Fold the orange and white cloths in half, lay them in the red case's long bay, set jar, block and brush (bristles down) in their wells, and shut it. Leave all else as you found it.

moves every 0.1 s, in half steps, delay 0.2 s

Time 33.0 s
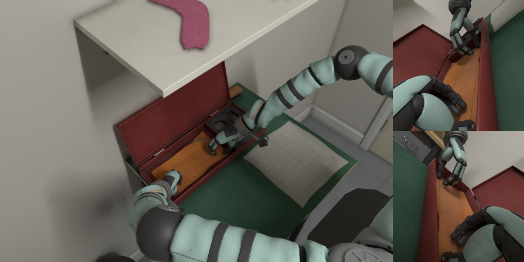C550 R513721411478597496404478482020t513523605i517556605m503556605e599635419 L478721378507597522474523406019t513475604i518444605m503444606e483629303

hold
R503502503 Lt493511501
R502502504t496495501 L494502497
R502500507 Lt494512501
R500500508 L496504496
L496504496
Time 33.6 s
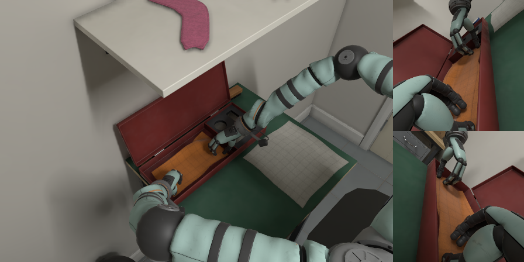C550 R513721411478597496404478482021t512522604i517556605m503556605e599635419 L478721378507597522474523406020t512477605i518444605m503444606e483629303

R499502504t496496500 Lt495511500
R500496503 L496498496
R500488500t496497500 L497490497
R500472497 L500474497
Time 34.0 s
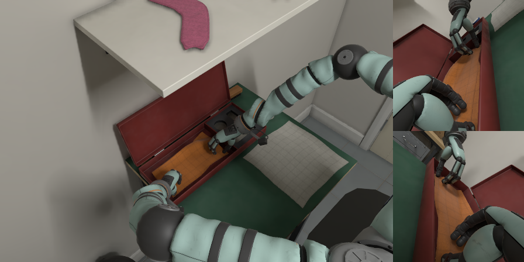C550 R513721412478597496404478482022t513522605i517556605m503556605e597634419 L477721378507597522474523406021t512477605i518444605m503444606e483629303

R504454496t502502500 L504454498t501501500m500501500
R508438497t503504500 L507436498t505487498i500505499m500503499
R515434495500502500500t503501500i500503501m500503500 L516430501500498500500t505482497i500507498m500504498
R539452495497512497500t502494499i500509500m500509499 L538448505497488500500t503490498i500501499m500499499
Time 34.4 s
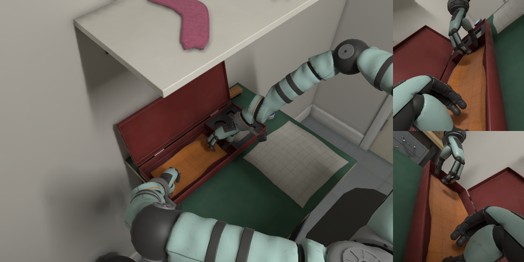C550 R512716413478598496404478482024t509519605i517556605m503556605e599630420 L476716378506597522474523406030t508487605i518444605m503444606e483624301

R564470501497522494500t501487500i500514500m500514500 L566470511496478499500t501507501i500489501m500489501
R584484509497530494500m500512500 L587486517493472496500t501518502i500481502m500483501
R593494511498534493500t500492500i500507500 L597494515491470498500t501518502i500484501m500486501
R594498510498536493500 L595498511490468499500
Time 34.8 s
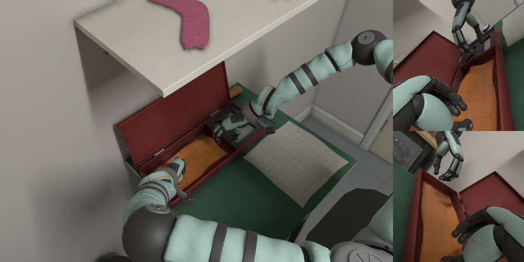C550 R520705413480598497402480491035t512516605i518563605m503564605e614631428 L484706379504598521483521404017t512474603i518446604m503444605e482617296

R592498505497536492500 L590494514493466499500t500505500i500496500
R591500507497534492500 L593494517494466500500
R592502508495534493500 L593496517494468500500e520550553
R594502510495534493500 L593498517494468500500e526542570
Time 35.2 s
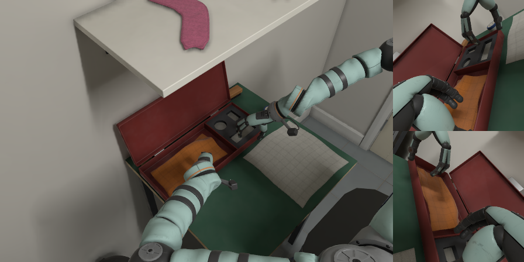C550 R540704415485599501403485518050t512508605i518570605m503571605e636640432 L505705382502599514507514401049t513492605i518430605m503430606e481636289

R594504507497534492500e562490497 L594500518493466499500
R592508505498534490500 L593504517493466499500
R591512507497534492500 L593508514493468499500
R589520506497534492500 L591516513493470499500
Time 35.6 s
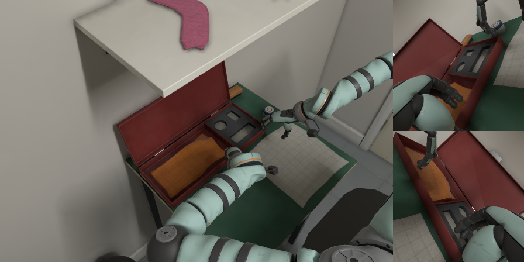C550 R561705418490599502410490543050t512508605i518570605m503571605e652640432 L526705386500600509532509406050t513492605i518429606m503430606e487647303

R588526504497532492500 L588522513493472499500
R584528506497528492500 L583526513494474500500e575542566
R575528506498526493500 L576526512494476500500e573536556
R558522504500520494500 L558520507497482500500e560528538
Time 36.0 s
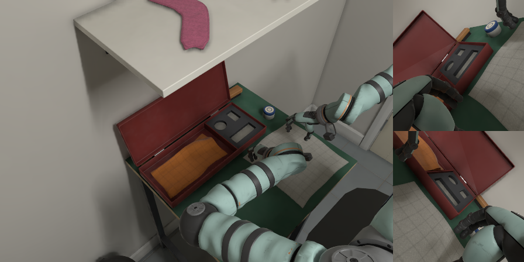C550 R580709420496600501423496564050t512508605i518570605m503571605e666639429 L546709389500600504553503415050t513492605i518429606m503430606e501658320

R540514501498512496500 L540512504499488499500
R518504498500506497500 L518504501499494499500
L504500498500498500500
hold
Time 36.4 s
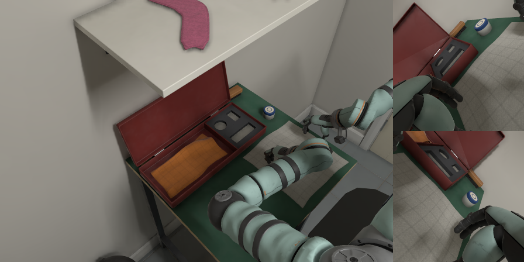C550 R594714421499600500434499575050t512508605i518570605m503571605e673639427 L560714392500600500565500424050t513492605i518429606m503430606e514665329

hold
hold
hold
hold
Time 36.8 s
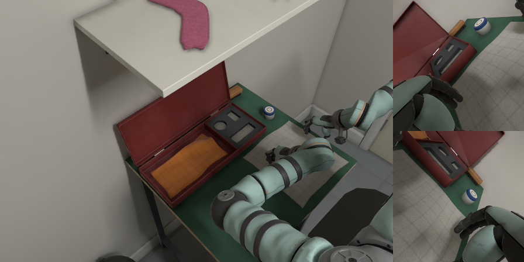C550 R595714421500600500435500576050t512508605i518570605m503571605e673639426 L560715392500600500565500424050t513492605i518429606m503430606e515665330

R497496497 L500496497
hold
R499498499
hold
hold
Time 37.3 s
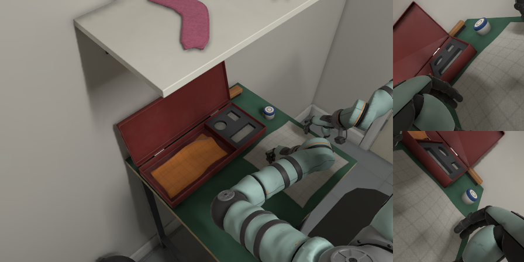C550 R594714421500600500435500576050t512508605i518570605m503571605e673639427 L561714392500600500565500424050t513492605i518429606m503430606e515665330

R500510497 L500512497
R500526497 L498526496
R500530497 L497530497
R500528497e492516500 L499528499
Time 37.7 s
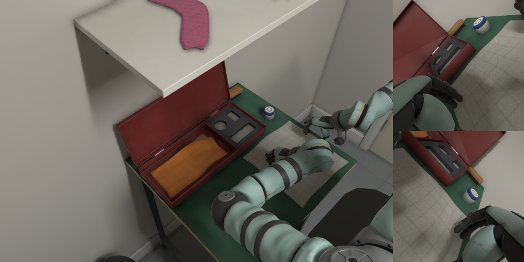C550 R594717421500600500435500576050t512508605i518570605m503571605e673640426 L560717392500600500565500424050t513492605i518429606m503430606e516666329

R500522497500500500500 L500524497
R500516497 L500518497
R500508497
hold
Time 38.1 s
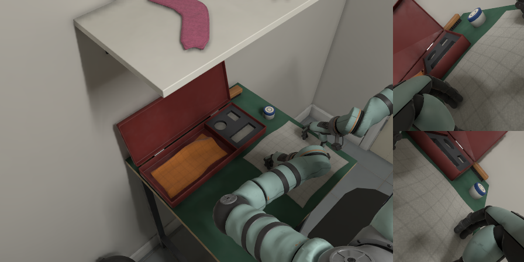C550 R594723421500600500435500576050t512508605i518570605m503571605e672644426 L560723392500600500565500424050t513492605i518429606m503430605e517668328

Lm501499500
Rt501500500
Lt500499500i500502500m501501500
R500502497500504500500t501507500i500496500m500498500 L500502497500498500500t500494500i500503500m500502500
R500502497500506500500t501513499i500492500m500496500 L500502497500494500500t501488499i500507500m500504500
Rt502518498i500489499m500494499 Lt501482498i500510499m500506499
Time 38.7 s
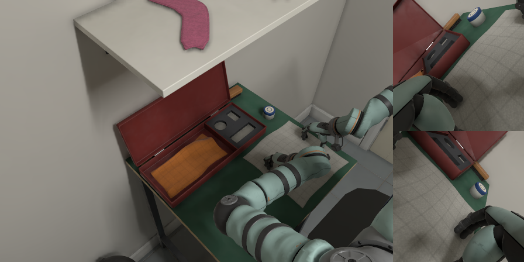C550 R594723421500600500435500576050t512508605i517570605m503571605e671644426 L560723392500600500565500424050t513492605i518429606m503430605e517668328

R501502499500500500500t502518497i500489498m500494499 L500502497501500501500t502482497i500510499m500507499
Rt501515497i500488498m500493499 Lt501485497i500511498m500508499
R501500496500498500500t500507499i500491499m500495500 L499502499t501491499m500506500
Rt500500501i500495500m500497501 L500500497500502500500t500499500i500505499
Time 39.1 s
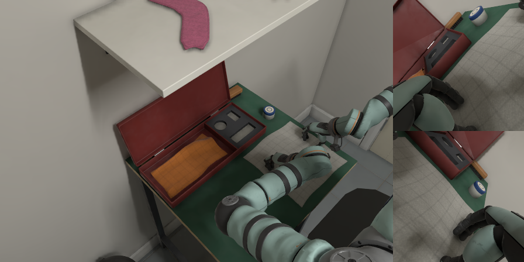C550 R594723422500600501436499577032t513521603i518565605m503566604e671645426 L560723392500600501567501426034t513481604i518435605m503434604e517669328

Rt500492502i500500501m500500501 Lt500502501i500503500
R503500494500498500500t499489502i500503501m500502501 Lt499505501m500501500
Rt499492501i500501500m500500501 L501500496500502500500t499507502i500499501m500501501
Rt499493501i500501500 Lt499509502i500498501m500500501
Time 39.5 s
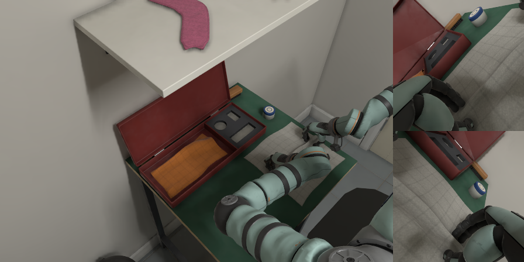C550 R594723422499600501436499577023t513525603i518561605m503562605e672645426 L560724392499600501566502425021t514473603i518441604m503438604e517669328

Rt500496501i500499500m500497500 Lt499508502i500499501m500502501
R500502497500498500500t500502500i500498500m500499500 L501502496500502500500t499508501
Rt500507499i500495499m500498499 L501502496t499505501i500502500m500503500
R503502497t501514497i500492498m500496499 Lt499500500m500501499
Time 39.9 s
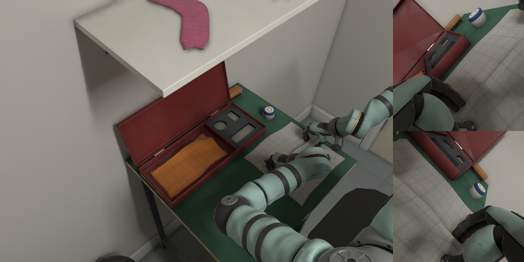C550 R594723421499600501435498576029t513520604i517562605m503562605e672645426 L560723392499600502566502424025t513476604i518440605m503439605e517668328

R501502499500498500500t501515496i500491498m500495499 Lt500494499i500505499m500503499
R500500500t501514496m500496499 L501502496500502500500t501489498i500509498m500505499
R499500499501498501500t501509497i500495499m500496499 Lt501487496i500511497m500505499
R500498497t500505499i500496499 L499502499501502501500t501487496m500504499
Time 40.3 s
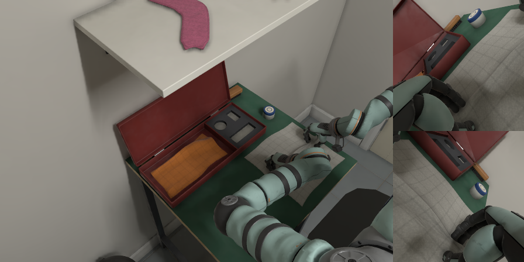C550 R594723421499600501434499575020t513525603i517556604m503559604e672645426 L560723392499600502565502424024t513476604i518440605m503439605e517668328

Rt500503500m500496500 Lt501490497i499505499m500504499
R501498496503500500500t500503500i500496500 Li499504499
R501498496504498501500t500503499m500497500 L501498496501502501500
Rt500504499i500495499m500497500 L501498496503502503500t500495499i500505499m500502500
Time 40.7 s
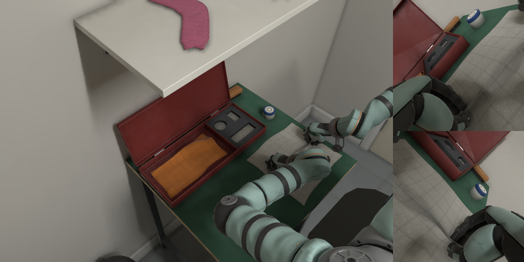C550 R594724421498600502433498574004t514537600i518551603m503555603e672645426 L560724392498600502564503423004t514464600i518449603m503445603e517668328

R501498499501498501500t500505499i500494499m500497500 Lm500502500
R501498499503498503500 L501496496504502501500i500505499m500502500
R501498496504500504500t500506498i499493498m500497499 L501496496504502501500t500495498i500506499m500502500
R501498496504500504500t500507498m500497499 L500498497503500503500t500495498m500502500
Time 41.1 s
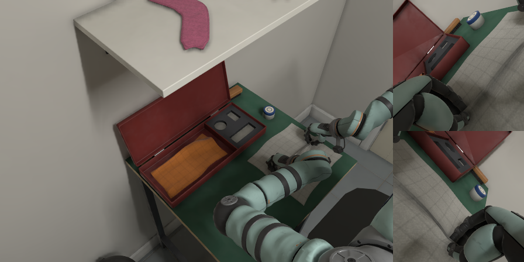C550 R594723421497600504432495573002t514537601i518550604m503552604e673645425 L560724392497600504563505422002t514463601i517450603m503448603e517669328

R500498497503498503500i499492497 L500498497504500504500t500494498i500506498m500502500
R501498499501498501500 L500496497503502503500i500507498m500502500
R501498499501498501500t501507497m500497499 L500496497501502501500
Lt500493498m500502500
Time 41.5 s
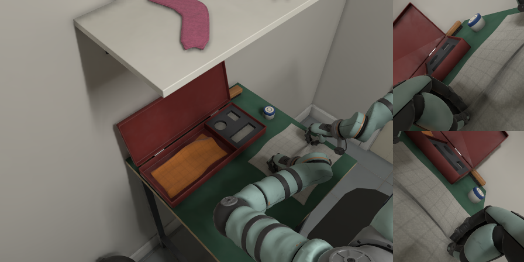C550 R594723421495600506432492573001t514537602i517550604m503551604e674646425 L560724392495600507562508422000t514463601i518451604m503450603e517669327

R500496497 Li499508497
L501494499500502500500t500492497
R500492497500498500500 L501492499m500502499
R500488497 L500488497500502500500e495488506
